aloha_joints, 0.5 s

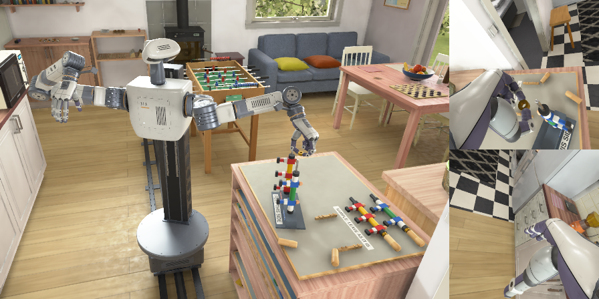R joints 116 73 -63 133 -81 104 -119, 360 -270 355, 0 0 -100, 100 0 0, 96, tips 15 -12 123, 21 106 124, 4 106 125, -13 107 122, -28 104 102. L joints 105 13 73 91 -69 -85 -44, 417 683 307, 21 -9 -97, -55 -84 -3, 7, tips 18 -29 106, 18 -59 108, 7 -44 68, -10 -41 60, -21 -40 55. Torso joints 643. Base. Camera 1519 592 932, -86 -15 -49, -19 98 2
[1.838, 0.225, 1.280, 1.585, -1.196, -1.480, -0.770, 0.08, 0.018, -0.029, 0.106, 0.018, -0.059, 0.108, 0.007, -0.044, 0.068, -0.010, -0.041, 0.060, -0.021, -0.040, 0.055, 2.025, 1.274, -1.094, 2.327, -1.407, 1.822, -2.081, 1.00, 0.015, -0.012, 0.123, 0.021, 0.106, 0.124, 0.004, 0.106, 0.125, -0.013, 0.107, 0.122, -0.028, 0.104, 0.102, 0.643, 0.000, 0.000, 0.000]

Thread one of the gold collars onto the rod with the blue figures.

[1.825, 0.210, 1.290, 1.556, -1.204, -1.475, -0.720, 0.05, 0.018, -0.030, 0.106, 0.019, -0.056, 0.107, 0.007, -0.044, 0.068, -0.010, -0.042, 0.059, -0.021, -0.040, 0.055, 2.025, 1.274, -1.094, 2.327, -1.407, 1.822, -2.081, 1.00, 0.015, -0.012, 0.123, 0.021, 0.106, 0.124, 0.004, 0.106, 0.125, -0.013, 0.107, 0.122, -0.028, 0.104, 0.102, 0.643, 0.000, 0.000, 0.000]
